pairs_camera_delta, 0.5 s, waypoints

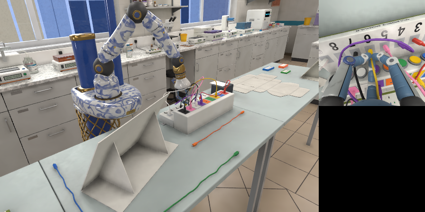R 159 -29 1238, 23 90 38, 97 -22 -9, 0, tips 0 -9 147, 6 4 146, -7 4 147. Base. Camera 593, -4 -90 -42

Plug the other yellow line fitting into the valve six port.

position x=+0 y=+12 z=+6 rotation rx=+0.0 ry=+0.0 rz=-0.1 grip=+19 thumb thumb_x=+0 thumb_y=+21 thumb_z=-13 index index_x=-24 index_y=-15 index_z=-20 middle middle_x=+25 middle_y=-15 middle_z=-21 | base forward=+0 left=+0 turn_left=+0.0
